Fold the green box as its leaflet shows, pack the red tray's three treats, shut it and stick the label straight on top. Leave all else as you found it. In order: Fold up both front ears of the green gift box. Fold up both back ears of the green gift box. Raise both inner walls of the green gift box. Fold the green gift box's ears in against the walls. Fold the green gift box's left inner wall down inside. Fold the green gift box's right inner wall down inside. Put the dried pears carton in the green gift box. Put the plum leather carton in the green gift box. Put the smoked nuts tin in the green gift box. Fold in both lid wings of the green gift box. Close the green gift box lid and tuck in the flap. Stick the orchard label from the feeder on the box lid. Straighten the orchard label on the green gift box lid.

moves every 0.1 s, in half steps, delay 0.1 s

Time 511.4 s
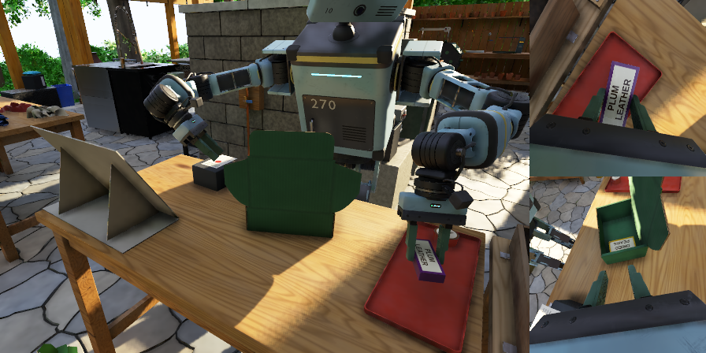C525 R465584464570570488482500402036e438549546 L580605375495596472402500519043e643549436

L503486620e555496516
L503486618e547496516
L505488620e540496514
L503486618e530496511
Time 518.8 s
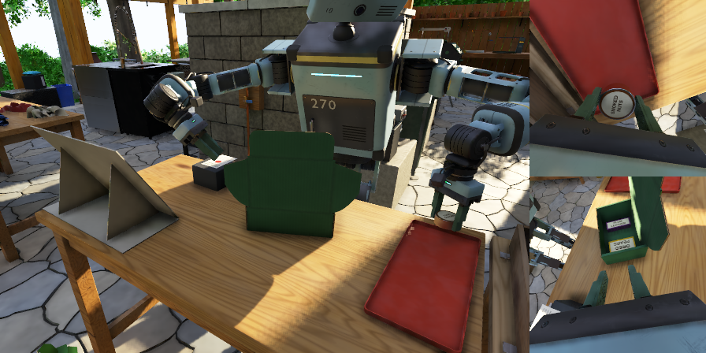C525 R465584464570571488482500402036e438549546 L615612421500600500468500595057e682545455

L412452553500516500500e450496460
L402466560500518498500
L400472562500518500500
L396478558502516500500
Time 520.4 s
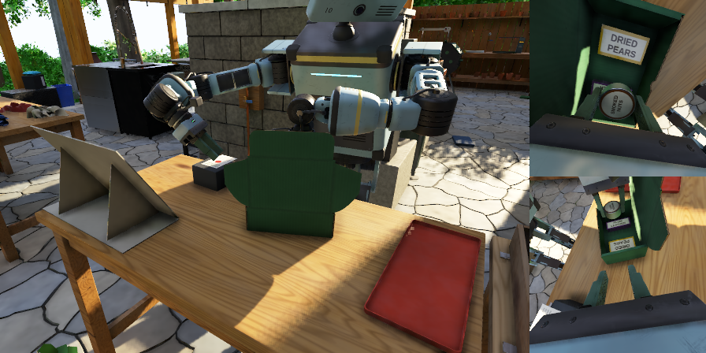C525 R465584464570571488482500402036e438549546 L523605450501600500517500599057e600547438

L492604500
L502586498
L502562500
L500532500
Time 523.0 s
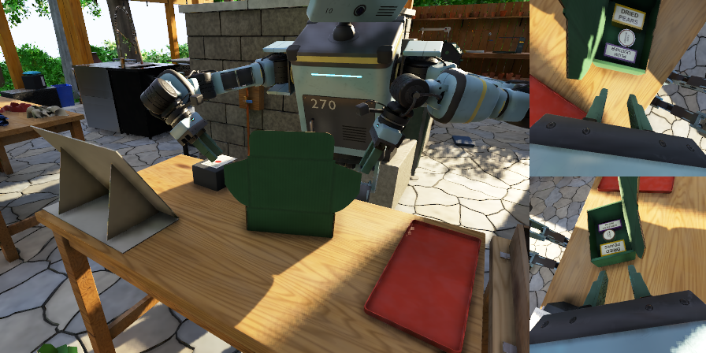C525 R466580451566575489482501402036e444545532 L566584438462592508518499598036e663545442

R528520439502500508500 L439488428505500518500
R537540465 L434522449504498512500
R535546485e510516490 L443540478500498508500
R526534495500500500463 L462544499498500504464
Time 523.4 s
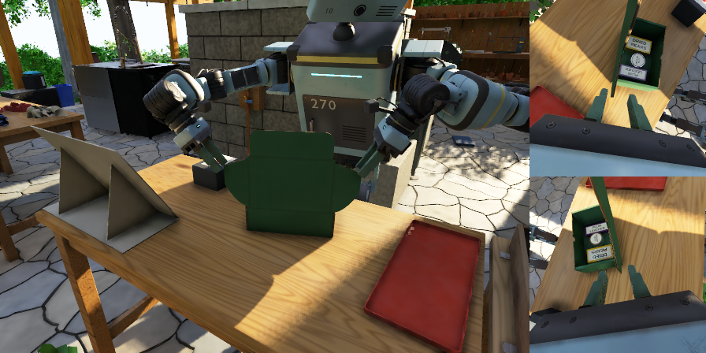C525 R472583438561579491482502402036e455544518 L556581423449585511518498598036e656548440

R516516499 L482530505
hold
hold
L500500500
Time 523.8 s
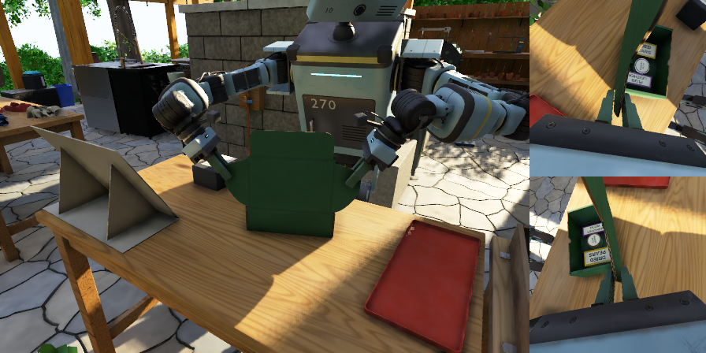C525 R476588437561579491483502402006e456546518 L551587422448585511518499598008e653551439

hold
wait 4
R498498502
hold
hold
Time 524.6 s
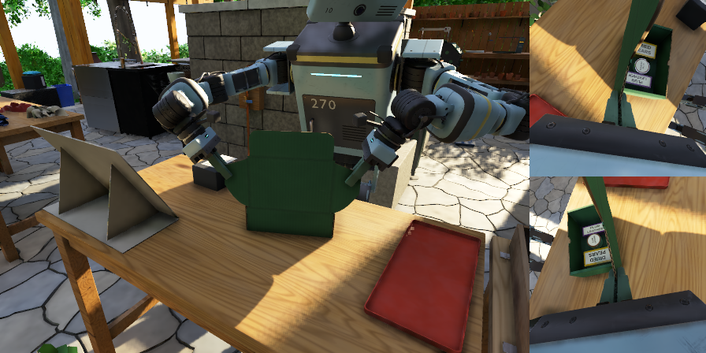C525 R476588437561579491482502402002e455546518 L551587422448585511518499598002e653551439

R498498500
hold
R498498500500502500500
R498498504500510500500 L502500504500490500500
R500498510500520502500 L502500508500478498500e512490502
R501498514500532502500 L502500512500468498500
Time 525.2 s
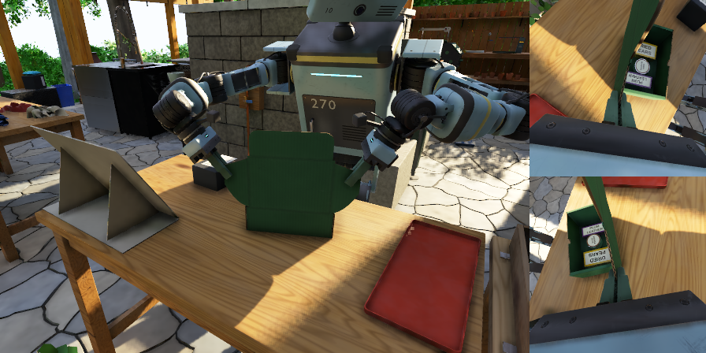C525 R476588437561579489480502402002e454546520 L551587422448585509515499599002e653551439

R503498516500538500500 L501500514502462498500
R505498518500542500500 L501500516502458498500
R507496518500546500500 L499500516500456498500
R509496516500548500500 L497500516500454498500
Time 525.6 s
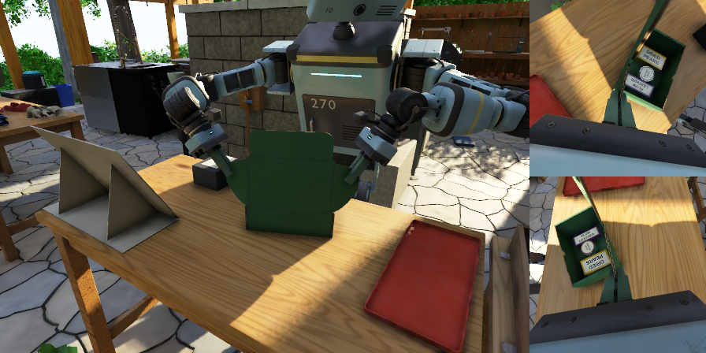C525 R477588441555579474455502411002e445548532 L551587425447585495488499599002e656549440

R511498514500548500500e472488551 L495500514502452498500
R511498514500546500500e478482541 L495500514502454498500
R514498513500542500500 L493500514502458498500
R514498511500542500500 L494500512502458498500
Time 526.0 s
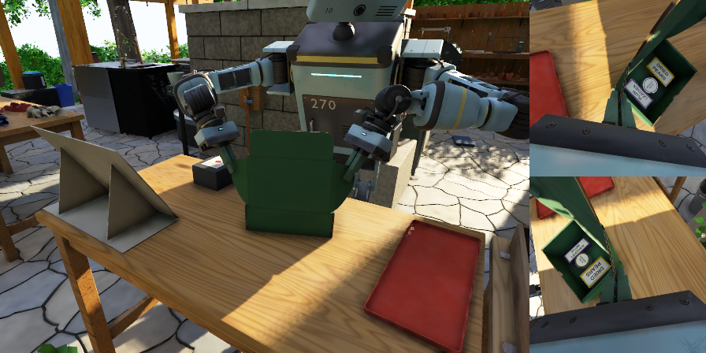C525 R479588444542579456427501432002e439546543 L550587428452585477455499589002e653550439

R514500511500542500500 L492502512502458498500e456500488
R516498509500542500500 L490502512502456498500
R518498507500544500500 L490500510502454498500
R520500505502548500500 L488502510502452498500
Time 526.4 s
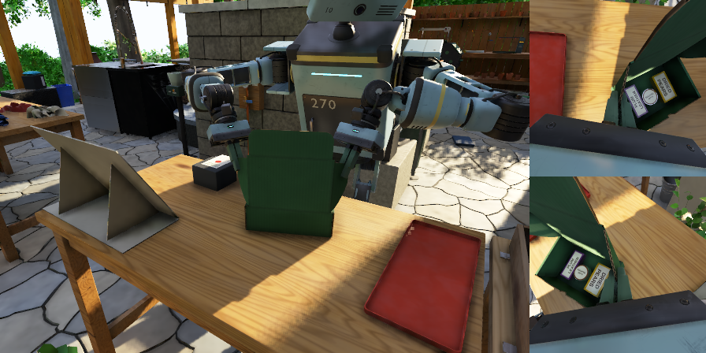C525 R482588446526580445409500458002e437543547 L548587431462585463429499571002e644551436

R520500505502550500500 L486500509500452498500
R520500503500550500500 L484500507500450498500
R520500501500550500500e518500459 L484500505500450498500e426502497
R520498499500548500500e522498453 L484502505500454500500e434484497
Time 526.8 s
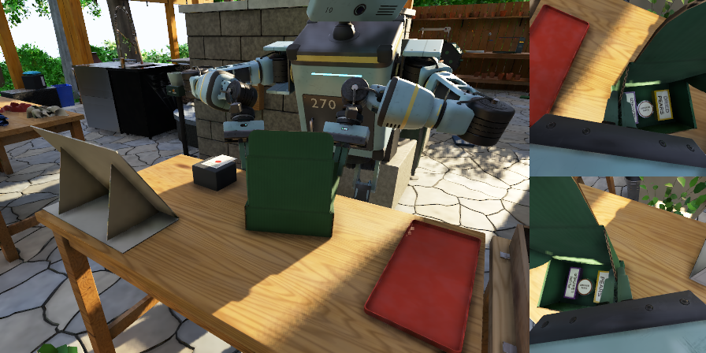C525 R486588447504580440400500494002e439544542 L546587433479586453408500540002e629553435

R518498499498544500500e524502455 L486502505500458500500e444466498
R514504507486530501500 L492506512488472504500e456460498
R509514520472514503500 L499512524472486505500e466462499
R507522530460502504500 L507520532462496507500e464462501
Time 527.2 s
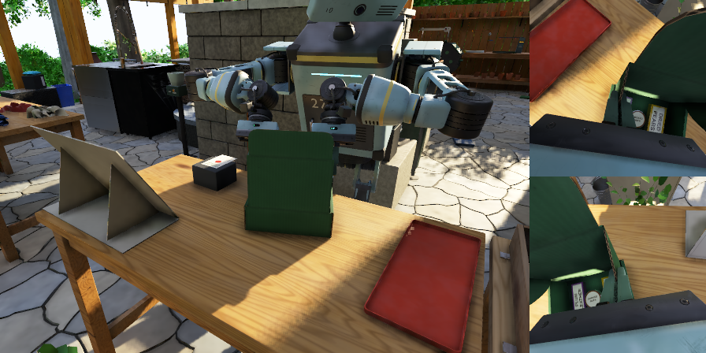C525 R490588447484577439403499525002e443545534 L543587434493584445401499511002e617547435

R505524532458496506500 L509524532458502506500e456468504
R503528528458494508500 L511528530456506506500e444472510
R501526524460492510500 L509530526460508504500e435474516
R499524520466490511500 L509528520464510503500e441488516
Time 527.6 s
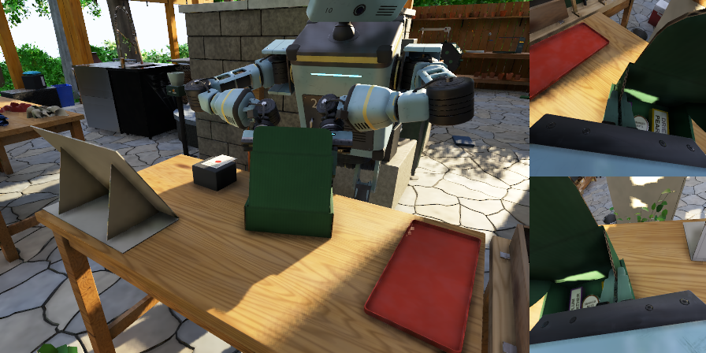C525 R491593454481553417403502523002e440556545 L544591441489561422401498512002e607540436

R495520516472486511500 L509524514472512499516e455504516
R498512510484490509500 L508516508484508497500e476504509
L504506502494504500500
R502502500
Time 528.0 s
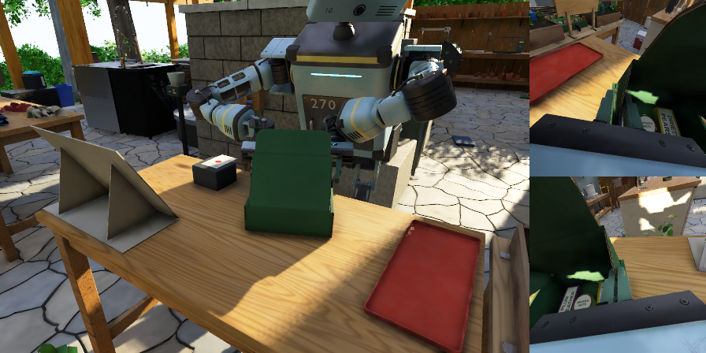C525 R491598458485533407401498515002e439563554 L546596445482542411402502520018e597538439

L500502502
L501508514506498498500e490500504
R500500500 L507516530510498496500e484500505
L510520540512500496500e480504509
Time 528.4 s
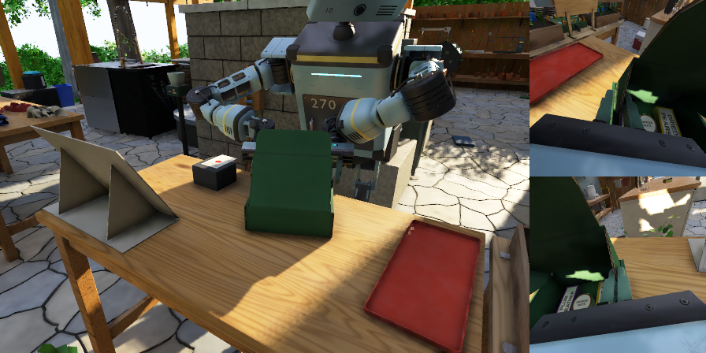C525 R491598458485533407401498515002e439564554 L546597446482543412402502520018e596538439

L512522545514500497500e482508507
L529518529512500498500e500502500
L550506502504500500512e524490489
R500498500498500500500 L563490464494498502500e551476480
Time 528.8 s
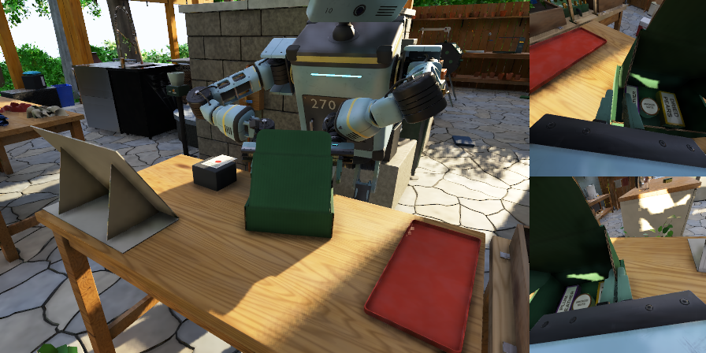C525 R491598458485533407401498515002e439564554 L549601454483551416402502521018e593539440

L564476436490496504536e571460477
L549458420504494500500e603422474
L529442415528496495500
L505428424542500490500
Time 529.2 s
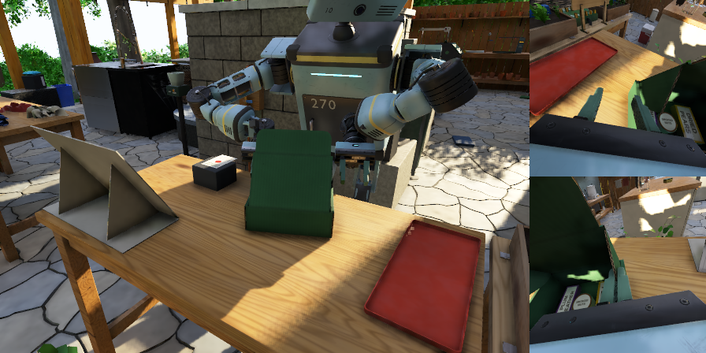C525 R491598458485533407401498515002e439564555 L562596442485550415402501518056e609529435

L484420439549508484500
R500500500 L465418461537526475500
L455422476519548467500e527434523
L448430488509560462500e497440522
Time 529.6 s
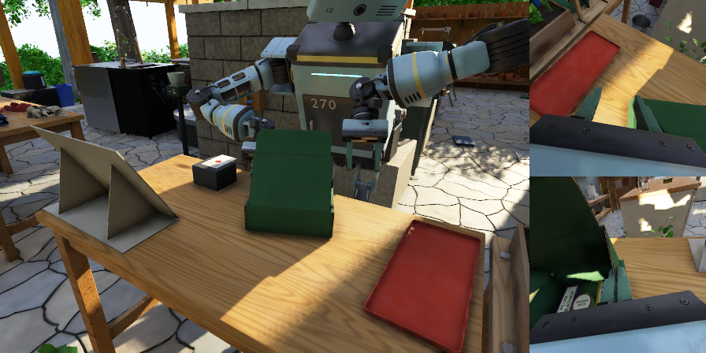C525 R491598458485533407401498515002e439564555 L560579428487575435404506527056e634510437

L444434498505562462500
L440448508506562460500
L433466515506562460500
L425482525508562460500
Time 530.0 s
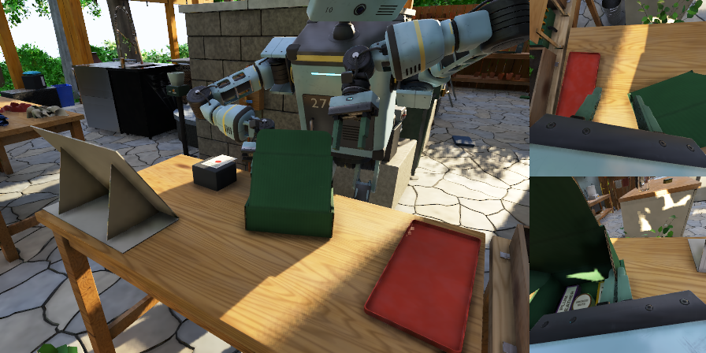C525 R491598458485533407401498515002e439563555 L548565428483583447430527566056e630499441

L421496535508562460500e414492511
L416504539505562462500e405498514
L416504539505562462500e403506518
L427506535505556466500e409510521
